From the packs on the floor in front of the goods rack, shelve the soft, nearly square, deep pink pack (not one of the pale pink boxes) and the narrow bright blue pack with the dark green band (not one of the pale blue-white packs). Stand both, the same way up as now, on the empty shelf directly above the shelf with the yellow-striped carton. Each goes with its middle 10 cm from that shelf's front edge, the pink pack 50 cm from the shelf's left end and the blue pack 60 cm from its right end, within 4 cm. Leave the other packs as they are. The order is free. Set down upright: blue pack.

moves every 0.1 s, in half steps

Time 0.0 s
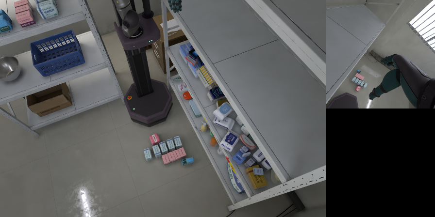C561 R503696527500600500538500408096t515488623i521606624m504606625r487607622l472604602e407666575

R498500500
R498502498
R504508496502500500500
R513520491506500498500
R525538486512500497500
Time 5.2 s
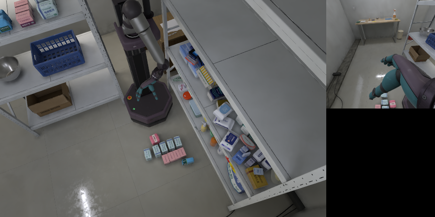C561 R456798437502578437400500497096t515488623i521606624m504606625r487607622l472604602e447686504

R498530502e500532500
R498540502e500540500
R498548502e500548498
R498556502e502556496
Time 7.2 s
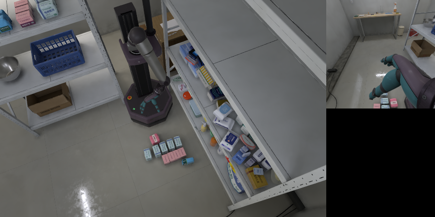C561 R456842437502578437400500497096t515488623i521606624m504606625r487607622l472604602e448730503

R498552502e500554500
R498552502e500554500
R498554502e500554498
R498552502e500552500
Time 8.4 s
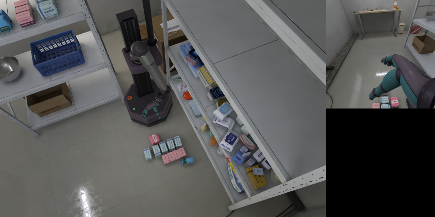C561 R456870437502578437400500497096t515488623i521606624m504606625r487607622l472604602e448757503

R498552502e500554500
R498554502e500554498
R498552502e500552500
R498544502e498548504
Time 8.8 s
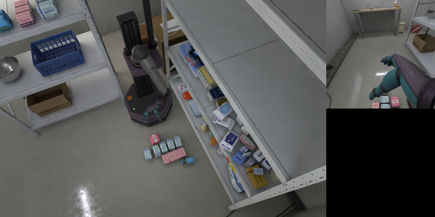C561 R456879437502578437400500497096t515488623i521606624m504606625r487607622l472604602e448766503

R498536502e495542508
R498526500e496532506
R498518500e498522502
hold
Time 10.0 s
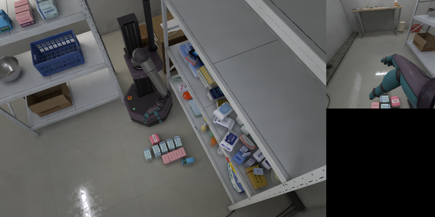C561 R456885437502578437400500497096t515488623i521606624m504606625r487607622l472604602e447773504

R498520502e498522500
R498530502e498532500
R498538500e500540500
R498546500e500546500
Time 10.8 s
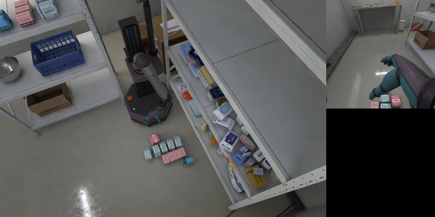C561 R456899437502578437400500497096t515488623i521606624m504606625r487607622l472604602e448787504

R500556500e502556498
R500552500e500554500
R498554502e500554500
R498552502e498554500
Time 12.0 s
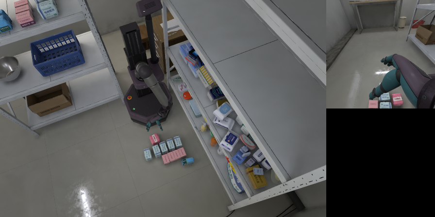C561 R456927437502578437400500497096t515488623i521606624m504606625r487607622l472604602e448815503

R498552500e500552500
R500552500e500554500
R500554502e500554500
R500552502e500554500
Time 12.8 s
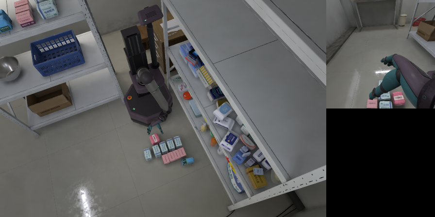C561 R456946437502578437400500497096t515488623i521606624m504606625r487607622l472604602e448834503

R500552502e500552500
R500548502e498552500
R500550502e498552500
R498552500e500554500
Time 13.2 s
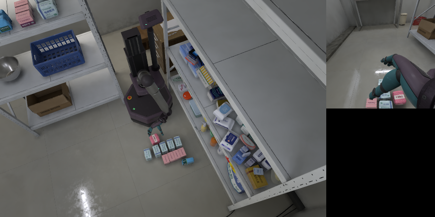C561 R456955437502578437400500497096t515488623i521606624m504606625r487607622l472604602e448843503

R498554500e500554500
R498554500e500554500
R500552502e500554500
R500548502e498552502
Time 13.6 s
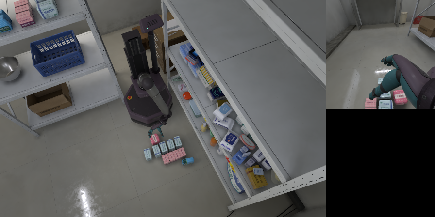C561 R456964437502578437400500497096t515488623i521606624m504606625r487607622l472604602e448852503

R500542502e498548506
R498534500e496540506
R498526500e498530504
R498516500
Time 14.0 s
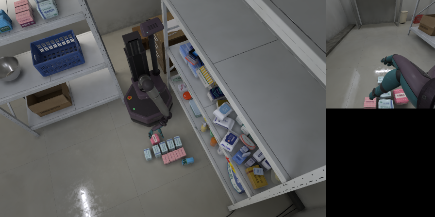C561 R456971437502578437400500497096t515488623i521606624m504606625r487607622l472604602e447859504

hold
hold
hold
Ri500501500
Rt500495498i500507497m500503498r500501499
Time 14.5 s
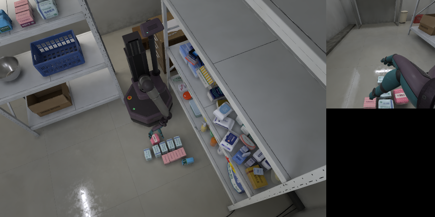C561 R456972437502578437400500497096t515488623i521606624m504606625r487607622l472604602e447860504

Rt498487494i500515492m500511494r500507496l500503498
Rt499481488i500521486m500519488r500514492l499509493
Rt500481486i500519485m500519486r500516489l498517486
Rt500487489r500516488l497518483
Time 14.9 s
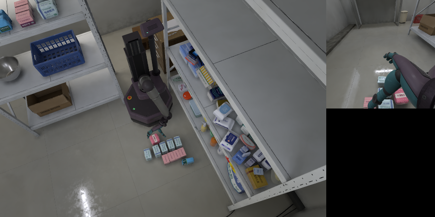C561 R456972437502578437400500497096t514468611i521626611m504626612r487621612l471615594e447860504

Rt501494494m500507493l498513487
Rt501498497r500507494
Ri500501499l499503496
R498508506m500501500
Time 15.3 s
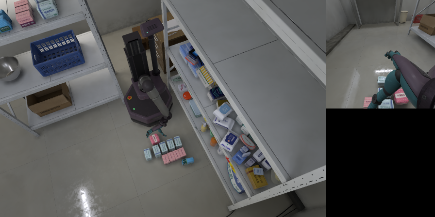C561 R456972437502578437400500497096t515464606i521629607m504630608r487630605l470623586e447860504

R493534516
R488564529
R483590539
R481604547
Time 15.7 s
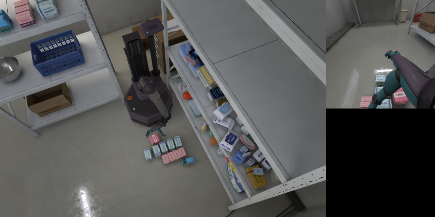C561 R454983442502578437400500497096t516464606i521630607m504631608r487630605l470623586e450865500

R478612551
R478616553
R478616551500498498500
R478614551
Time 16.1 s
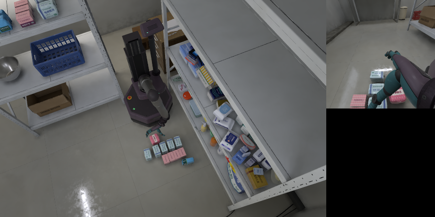C561 R450999450502578437400500497096t516464606i521630607m504631608r487630605l470623586e456878492

R478614553
R478614553
R476614550
R478614551
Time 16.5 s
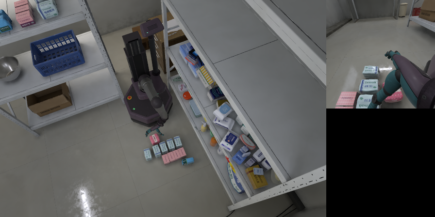C561 R447999459503578437400500496096t516464606i521630607m504631608r487630605l470623586e462896485

R478612549
R480606549
R483592541
R485576535
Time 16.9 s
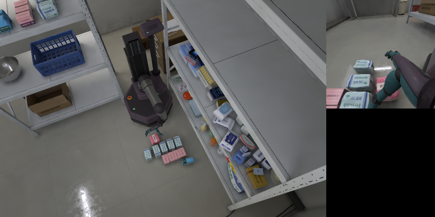C561 R444999467503578437400500496096t516464606i521630607m504631608r487630605l470623586e466916483

R488558527
R491542519
R495524510
hold
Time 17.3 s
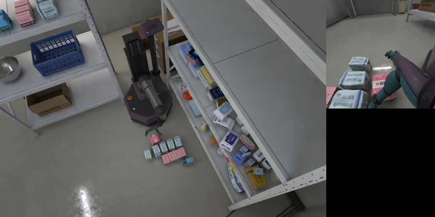C561 R442999470503578437400500496096t516464606i521630607m504631608r487630605l470623586e467925483

hold
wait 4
R502498500
hold
hold
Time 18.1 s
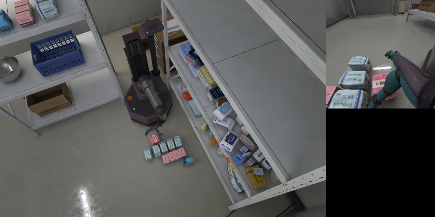C561 R443999470503578437400500496096t516464606i521630607m504631608r487630605l470623586e467925483

hold
R498528500500498500500t500503503i500496503m500496503r500497503l501499501
R498558500i500498501m500498500r500496503
R496584500t500511508i500494504m500496502r500497503
R496590502502498500500t500502502i500499501m500499501
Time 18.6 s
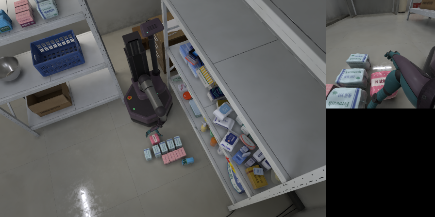C561 R442999470503578437400500495096t515468610i521627609m504628609r487627607l471620589e467933484

R496582502t500510506i500494503m500496502
R498568502t499499499i500501500m500501500
R500554500t500508505i500496503m500498501
R500546500t500497499i500503499m500501500
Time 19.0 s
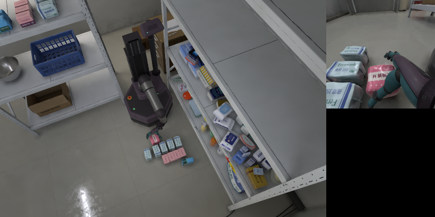C561 R442999470503578438400500495096t515473613i521624611m504626611r487627608l471620589e467945486

R500540500t500505503i500497501m500498501
R500534500t500492495i500503498m500501500
R500522500
Ri500503499m500501500
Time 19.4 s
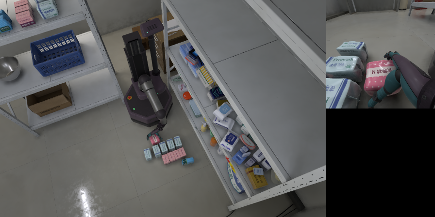C561 R442999470503578438400500495096t515470612i521625611m504626611r487627608l471620589e466951487

Rt500497498
R500500500
hold
Rt500503503i500494505m500495505r500494505l501494506
Rt500510507i500488509m500489509r500488509l501488510
Rt500512508i500487509m500488509r500488509l501488510
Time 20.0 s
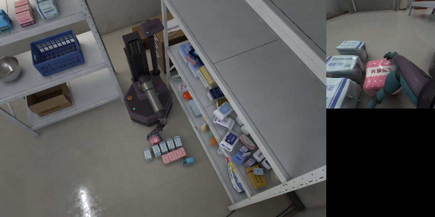C561 R442999470504578438400500495096t515471613i521621615m504622616r487622612l472615594e466951487

Ri500487508m500487508r500487508l500489508
Rt500505503i500488507m500487506r500487506l500490507
Rt500503501i500489505m500488504r500487504l500490506
Rt500504502i500488503m500488502r500488502
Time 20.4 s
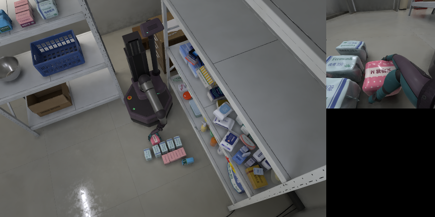C561 R442999470503578438400500495096t515480619i521606624m504606625r487606621l472602603e466951487

R500500500t500508504i500490502m500489501r500487501l501494503
Rt500508504m500489500r500489500
Rt500512504i500495500m500495500r500495500
Rt500504501i500496500m500496500r500495500l500498501
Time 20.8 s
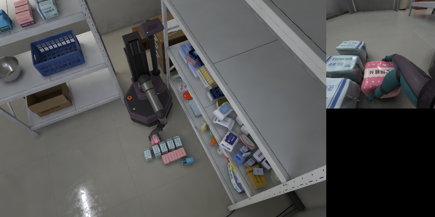C561 R442999470503578438400500495095t516486622i521596626m504594625r487596621l473598606e466951487

Rt499500500i500496500m500497500l500497501
Rt499507502i500495500m500494500r500490500l500492503
Rt499517505i500491501m500492500r500489500l500490503
Rt499526506i500488500m500491500
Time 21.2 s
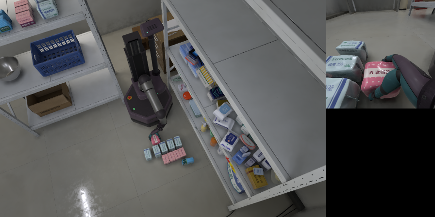C561 R442999470503578438400500495089t516487623i521591626m504591625r487591621l472592608e466951487

Rt499526505i500489500
Rt499522504i500491500m500494500l500497501
Rt499520502i500492500m500494499r500494500l500496500
Ri500492500m500494499r500497500
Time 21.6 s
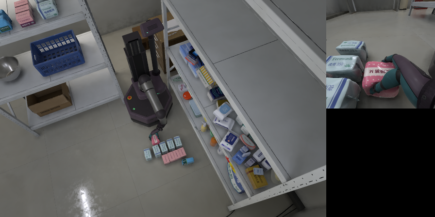C561 R442999470504578438400500494072t518499626i521584626m504587625r487588621l472588609e466951487

Rt498517501r500497500
Rt497516501m500495500r500497500
Rt497516500i500493499m500494499l500497501
Rl500496501
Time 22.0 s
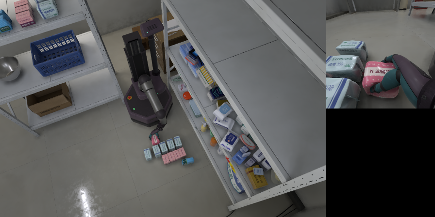C561 R442999470504578438400500495068t518502626i520582626m503585625r487588621l472586609e466951487

Rt498514500m501494500
Rt498510500i501496500r501498500l500495500
Rt498506500i501498500m501496500
Rt498505500i501499500
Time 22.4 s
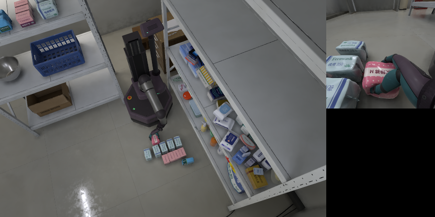C561 R442999470503578438400500495069t517499625i521582625m504584625r488588621l472584609e466952487

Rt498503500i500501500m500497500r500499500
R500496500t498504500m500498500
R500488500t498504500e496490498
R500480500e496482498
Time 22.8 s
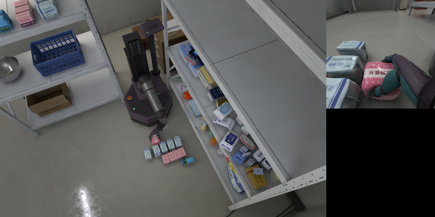C561 R442999470503578438400500495076t517493624i521584625m504585625r488588621l472583609e466951487

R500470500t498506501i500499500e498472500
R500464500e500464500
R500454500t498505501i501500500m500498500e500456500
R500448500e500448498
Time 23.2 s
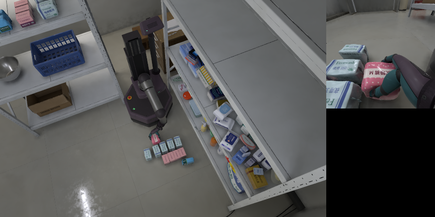C561 R442999470503578438400500495077t516492623i521584625m504585626r487588621l472583609e466945487

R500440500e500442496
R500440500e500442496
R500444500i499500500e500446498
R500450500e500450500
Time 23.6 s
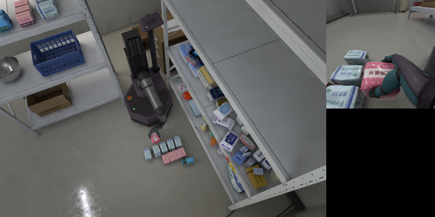C561 R442999470504578438400500495078t516492623i521585625m504585626r487588621l472583609e466935487

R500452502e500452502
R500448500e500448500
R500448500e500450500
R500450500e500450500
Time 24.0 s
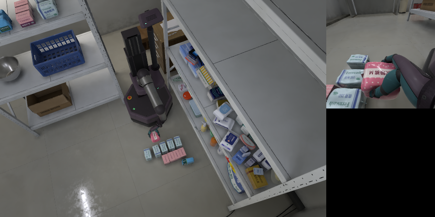C561 R442999470504578438400500495079t516492623i521585625m504585626r487588621l472583609e466927487

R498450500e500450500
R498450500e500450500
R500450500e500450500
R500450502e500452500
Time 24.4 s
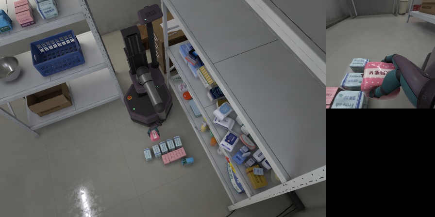C561 R442999470504578438400500495079t516492623i521585625m504585626r487588621l472583609e466918487

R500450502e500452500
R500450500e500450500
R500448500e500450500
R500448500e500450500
